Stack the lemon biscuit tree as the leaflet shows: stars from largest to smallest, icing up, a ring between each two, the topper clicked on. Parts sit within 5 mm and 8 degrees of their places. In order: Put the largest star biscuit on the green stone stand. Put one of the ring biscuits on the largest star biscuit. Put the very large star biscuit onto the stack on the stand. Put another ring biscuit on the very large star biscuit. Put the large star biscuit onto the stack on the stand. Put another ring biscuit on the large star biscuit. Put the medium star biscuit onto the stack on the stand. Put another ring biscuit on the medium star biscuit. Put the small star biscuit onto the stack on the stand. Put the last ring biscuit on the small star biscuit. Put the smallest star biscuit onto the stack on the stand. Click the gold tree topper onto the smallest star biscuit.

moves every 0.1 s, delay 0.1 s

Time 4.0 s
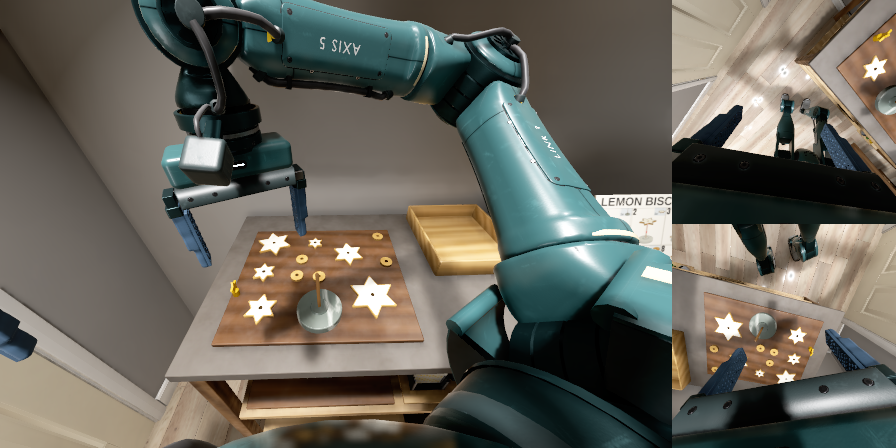C536 R474549306500600499408500460110e545506332 L409558266500600499585500553110e386494197 E468536

R522508509496536499500e529503500
R524509511495540500500e534504498
R525509512495541500500e537507497
R525510511495541501500e538509495
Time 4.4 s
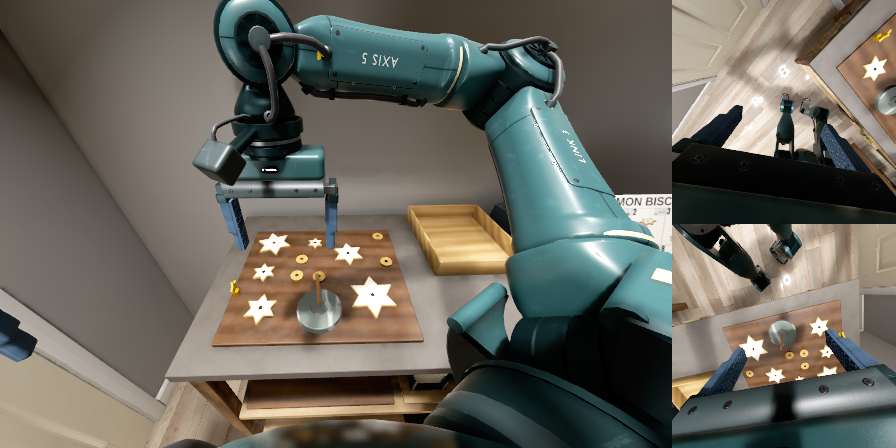C536 R484553311498600493401499515110e559508332 L409558266500600499585500553110e386494197 E468536

R524510511496541502500
R524509512497541502500
R524509513497541502500
R523509513497541503500
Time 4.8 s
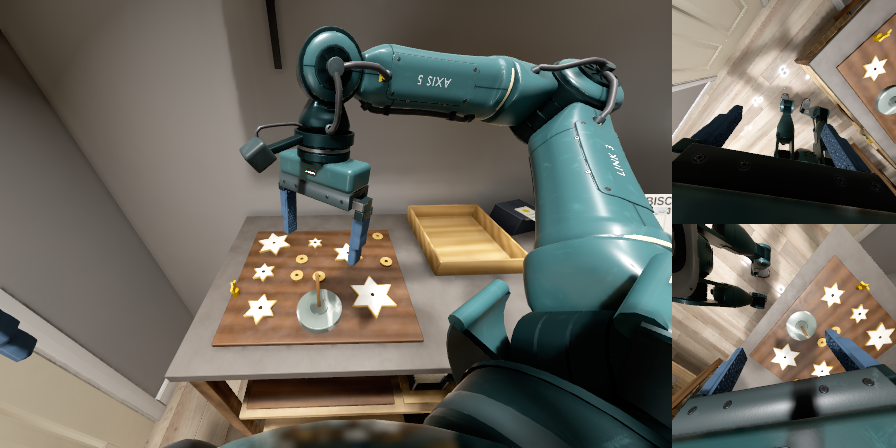C536 R494557315491599490423500564110e572512329 L409558266500600499585500553110e385494196 E468536

R524510513498540504500
R524509514498541504500e537518482
R524509514499541504500
R524509514500541504500
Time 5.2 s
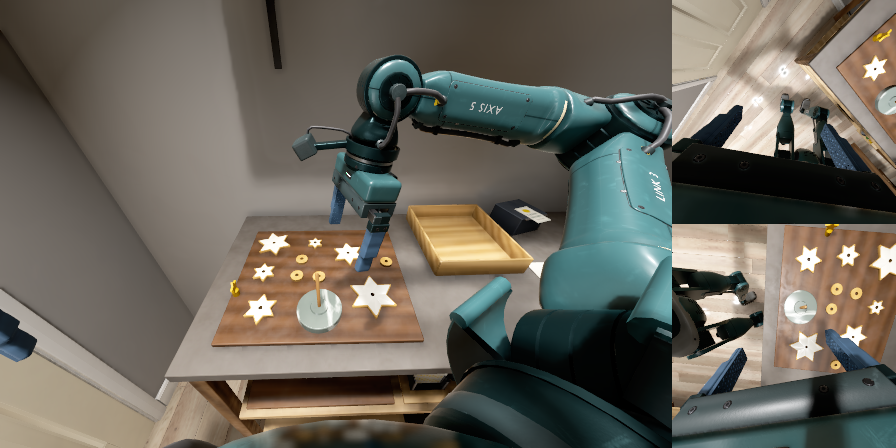C536 R504561321480598495475500597110e589520323 L409557266500600499585500553110e385494196 E468536

R525510515501541504500
R525510515501541504500
R525510515502541504500
R525509515503540504500
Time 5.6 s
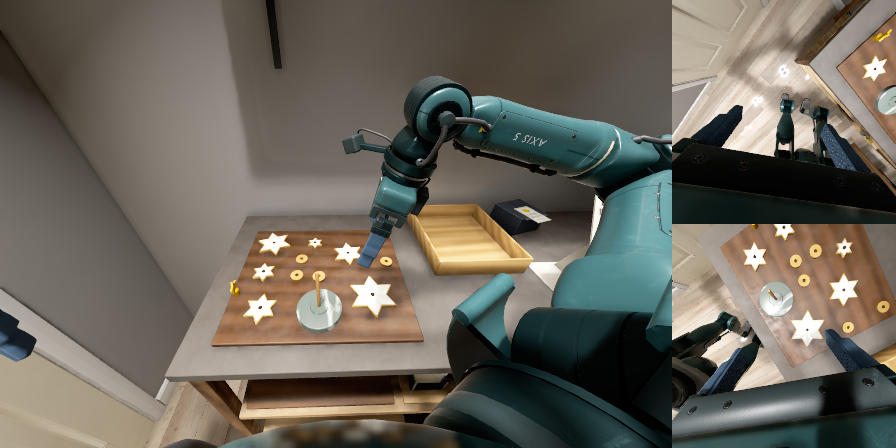C536 R515565327474596510536500593110e601531315 L409557266500600499585500553110e385494196 E468536

R523507513503534503500
R519506511502528502500
R513505508501520501500
R508503505501512500500
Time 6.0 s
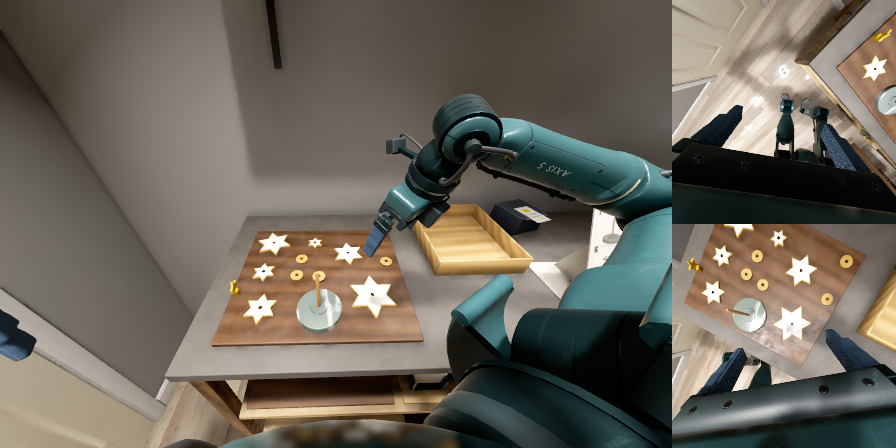C536 R525568333479594526578500562110e607539308 L409557266500600499585500553110e385494196 E468536

R504501502501506500500
hold
hold
hold
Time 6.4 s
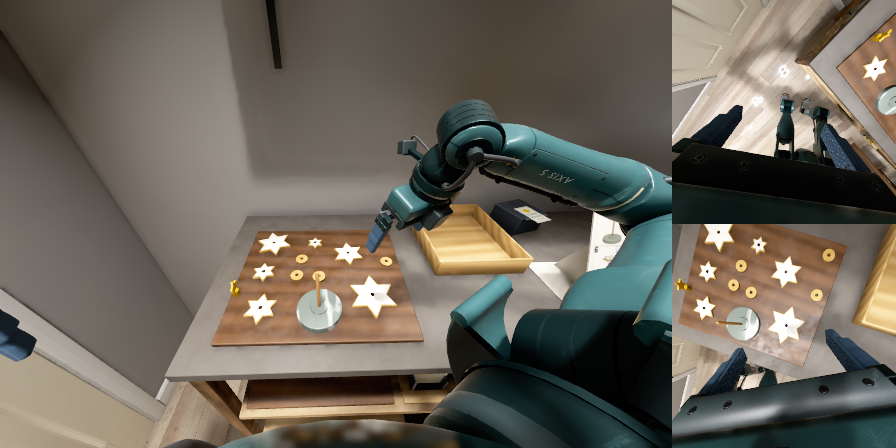C536 R527569334482594529585500553110e608540307 L409557266500600499585500553110e386494196 E468536

hold
R501503501
R502508503500498500500
R502523506500491500500
R503538508500483500471
R503543508500476500500e511519480
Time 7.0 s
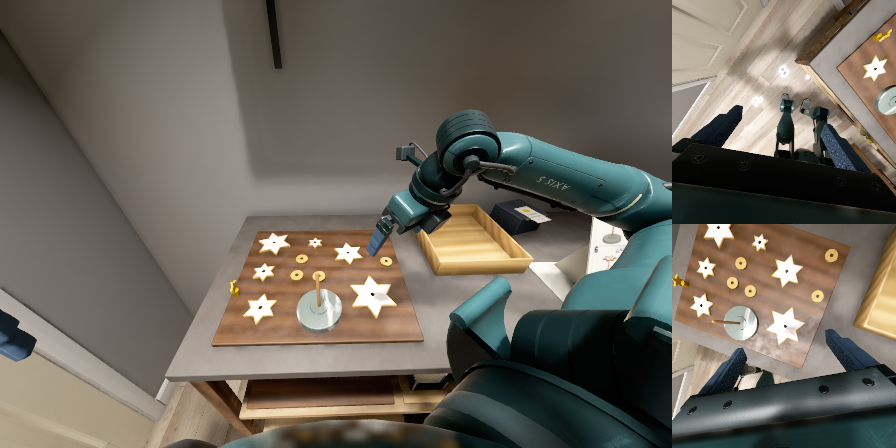C536 R528574335480594528582500558110e609542305 L409557266500600499585500553110e386494197 E468536

R503540506500472500500e507516484
R502537506500471501500
R502537505500470501500
R502537505500470500500
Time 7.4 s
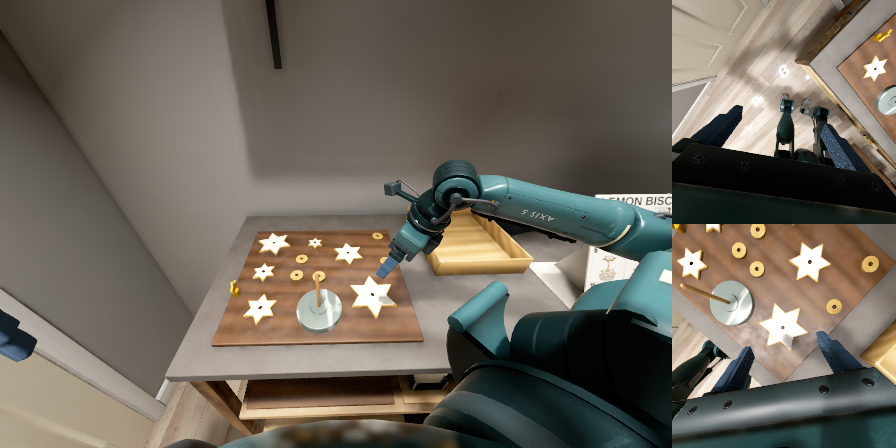C536 R529592338471594518553500585083e613548298 L409558266500600499585500553110e385494196 E468536

R503537504500471500500
R503538504501474501500
R502538503501477501500
R501529502500485500500e494489514
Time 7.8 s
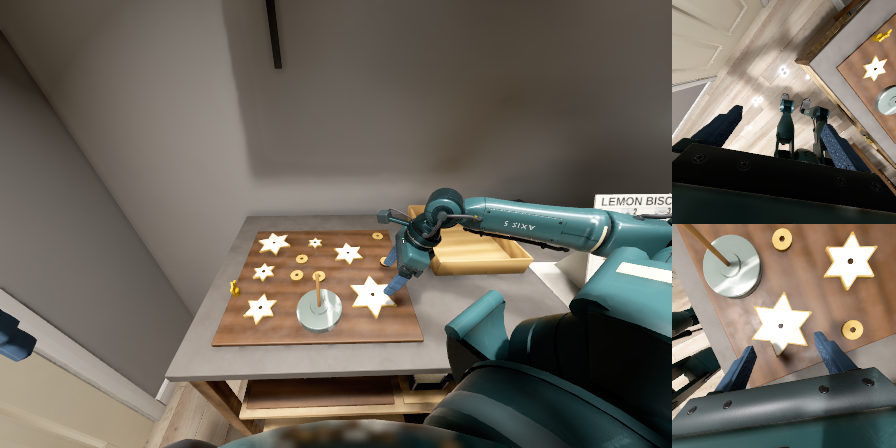C536 R531611340466594503509500600081e612546301 L409557266500600499585500553110e386494196 E468536

R500518501500493500500
R500508500
hold
R500500500
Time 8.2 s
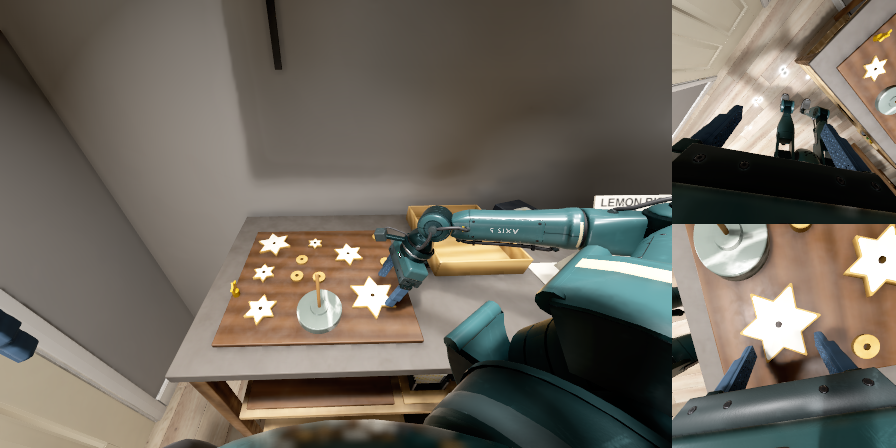C536 R531618340466594499498500600081e610544303 L409558266500600499584501553110e385494197 E468536

hold
hold
hold
R501508498
R502516498500499500493
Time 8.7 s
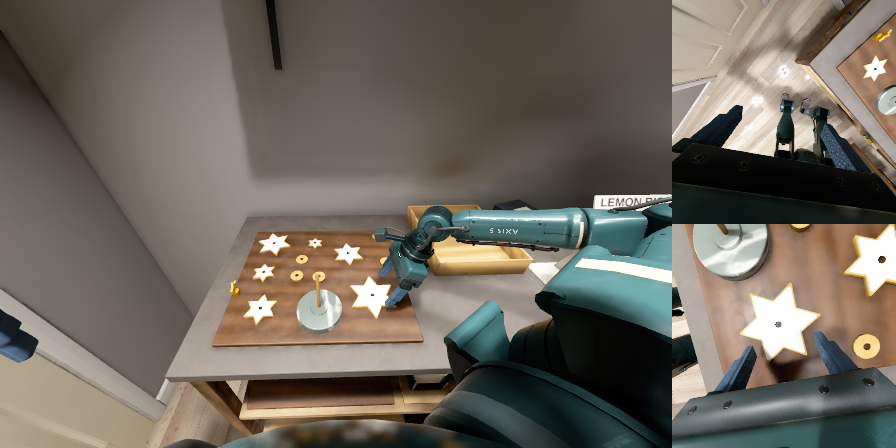C536 R531618340465594500499500600081e610544303 L409558266500600499585500553110e385494197 E468536

R501516499
R500510500
hold
hold
